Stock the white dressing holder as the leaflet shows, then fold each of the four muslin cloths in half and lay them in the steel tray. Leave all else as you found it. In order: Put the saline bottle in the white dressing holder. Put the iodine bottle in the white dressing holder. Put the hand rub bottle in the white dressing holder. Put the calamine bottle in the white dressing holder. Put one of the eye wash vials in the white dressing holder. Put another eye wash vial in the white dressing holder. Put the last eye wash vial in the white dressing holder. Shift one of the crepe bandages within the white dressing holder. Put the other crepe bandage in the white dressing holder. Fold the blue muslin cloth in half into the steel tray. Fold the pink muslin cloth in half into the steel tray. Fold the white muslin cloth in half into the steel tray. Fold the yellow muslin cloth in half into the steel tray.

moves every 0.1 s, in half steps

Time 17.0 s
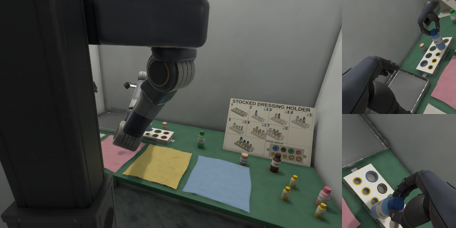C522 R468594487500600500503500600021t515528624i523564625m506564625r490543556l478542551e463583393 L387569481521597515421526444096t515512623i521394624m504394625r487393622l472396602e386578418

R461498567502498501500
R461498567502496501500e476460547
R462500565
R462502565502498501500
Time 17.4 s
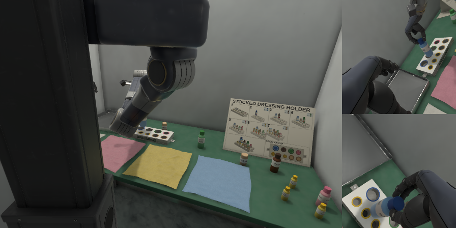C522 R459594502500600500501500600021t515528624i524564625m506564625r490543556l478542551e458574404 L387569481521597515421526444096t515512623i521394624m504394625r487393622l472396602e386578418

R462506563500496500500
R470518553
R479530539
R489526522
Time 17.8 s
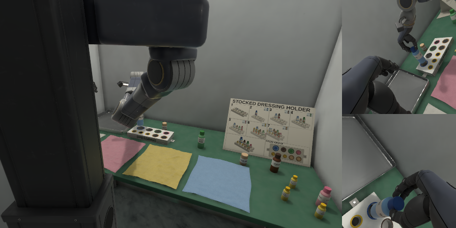C522 R453599513501600499499501600021t515528624i524564625m506564625r490543556l478542551e458568412 L387569481521597515421526444096t515512623i521394624m504394625r487393622l472396602e386578418

hold
R501500496
R502500494502500501500
hold
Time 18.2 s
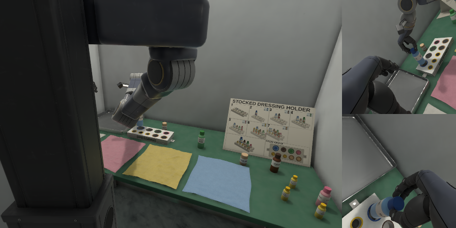C522 R453600514500600500499500600021t515528624i524564625m506564625r490543556l478542551e458568412 L387569481521597515421526444096t515512623i521394624m504394625r487393622l472396602e386578418

hold
R501496498 E511499
E535499
E567498
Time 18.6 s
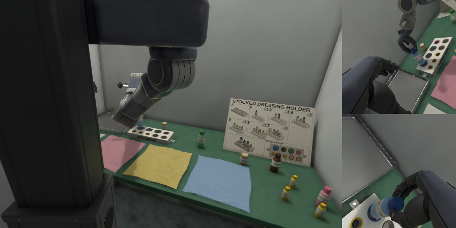C522 R453600514500600500499500600021t515528624i524564625m506564625r490543556l478542551e458568412 L387569481521597515421526444096t515512623i521394624m504394625r487393622l472396602e386578418

E599497
E624496
E638495
E638495
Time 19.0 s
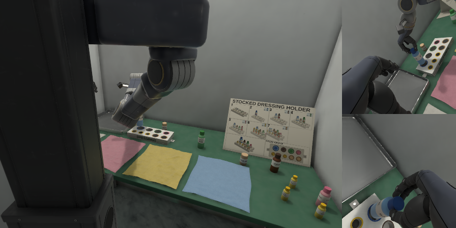C522 R453600514500600500499500600021t515528624i524564625m506564625r490543556l478542551e458568412 L387569481521597515421526444096t515512623i521394624m504394625r487393622l472396602e386578418

E624496
E598497
E564498
hold
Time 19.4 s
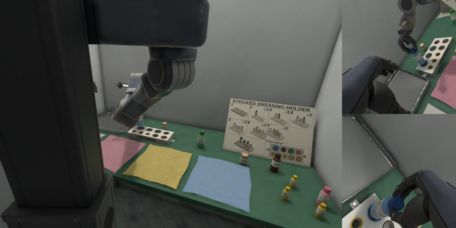C522 R453600514500600500499500600021t515528624i524564625m506564625r490543556l478542551e458568412 L387569481521597515421526444096t515512623i521394624m504394625r487393622l472396602e386578418

hold
hold
hold
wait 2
R504506499t503518494
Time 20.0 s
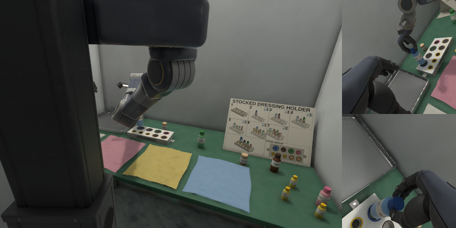C522 R453600514500600500499500600021t515528624i524564625m506564625r490543556l478542551e458568412 L387569481521597515421526444096t515512623i521394624m504394625r487393622l472396602e386578418

R506514501498500500500
R508518500
R508516498
hold
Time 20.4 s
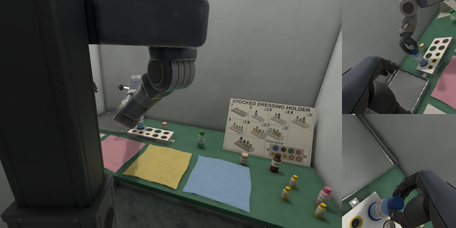C522 R454603514500600499499501600021t516528624i524564625m506564625r490543556l478542551e459569412 L387569481521597515421526444096t515512623i521394624m504394625r487393622l472396602e386578418

R504500497
R502498498
hold
hold
hold
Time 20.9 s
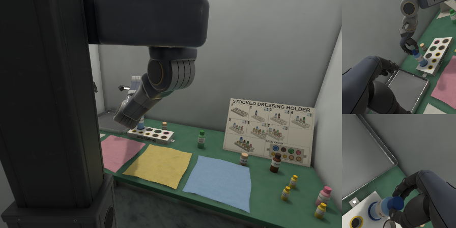C522 R454604514500600499499501600021t516528624i524564625m506564625r490543556l478542551e460569412 L387569481521597515421526444096t515512623i521394624m504394625r487393622l472396602e386578418

R504498497t500518494i499491497m499490495
hold
hold
R504498497
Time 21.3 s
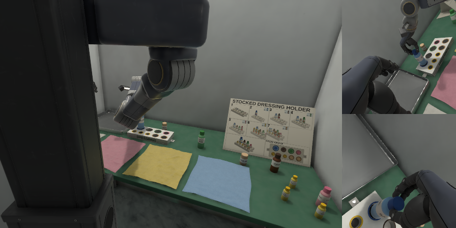C522 R454604514500600499499501600021t515528624i524563625m505563625r490543556l478542551e460570412 L387569481521597515421526444096t515512623i521394624m504394625r487393622l472396602e386578418

hold
hold
R500498498
R497498496
R497498496
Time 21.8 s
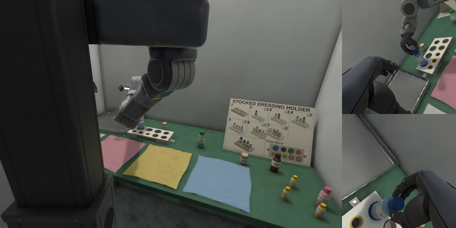C522 R454604514500600499499501600021t515528624i524563625m505563625r490543556l478542551e460570412 L387569481521597515421526444096t515512623i521394624m504394625r487393622l472396602e386578418

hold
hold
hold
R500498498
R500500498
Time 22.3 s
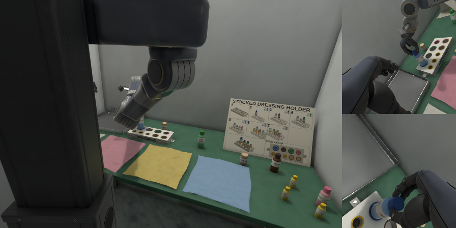C522 R453604514500600499499501600021t515528624i524563625m505563625r490543556l478542551e459570412 L387569481521597515421526444096t515512623i521394624m504394625r487393622l472396602e386578418

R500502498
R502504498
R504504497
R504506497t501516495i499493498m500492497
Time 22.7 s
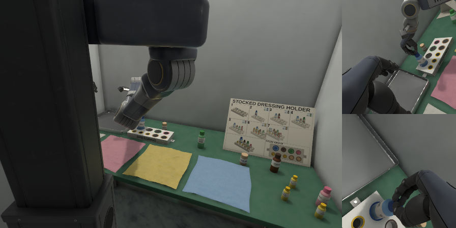C522 R453605514500600499499501600000t516544619i523556623m505555621r490543556l478542551e460570412 L387569481521597515421526444096t515512623i521394624m504394625r487393622l472396602e386578418

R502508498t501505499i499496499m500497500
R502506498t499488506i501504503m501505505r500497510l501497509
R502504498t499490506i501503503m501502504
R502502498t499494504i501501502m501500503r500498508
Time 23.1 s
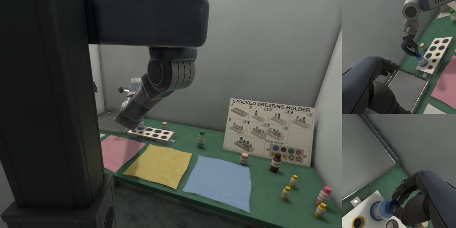C522 R453607514500600500499500600007t515535624i524559626m506557625r490540565l479538559e460570412 L387569481521597515421526444096t515512623i521394624m504394625r487393622l472396602e386578418

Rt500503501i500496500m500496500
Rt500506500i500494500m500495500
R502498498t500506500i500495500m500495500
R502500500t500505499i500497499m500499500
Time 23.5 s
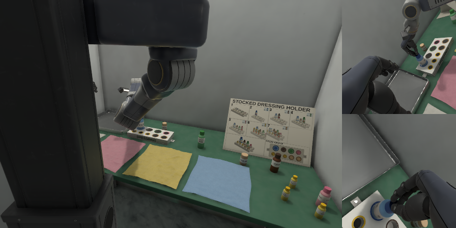C522 R453607514500600499499501600000t515540625i524554626m506551625r490540566l479538560e460570412 L387569481521597515421526444096t515512623i521394624m504394625r487393622l472396602e386578418

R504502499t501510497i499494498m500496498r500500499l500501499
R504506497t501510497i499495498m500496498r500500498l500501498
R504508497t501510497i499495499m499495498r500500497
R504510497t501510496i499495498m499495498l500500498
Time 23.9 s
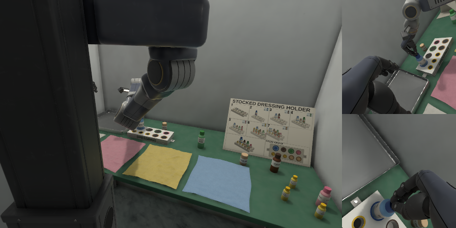C522 R453607514500600500499500600000t515543624i524551625m506551625r490540563l479539558e460570412 L387569481521597515421526444096t515512623i521394624m504394625r487393622l472396602e386578418

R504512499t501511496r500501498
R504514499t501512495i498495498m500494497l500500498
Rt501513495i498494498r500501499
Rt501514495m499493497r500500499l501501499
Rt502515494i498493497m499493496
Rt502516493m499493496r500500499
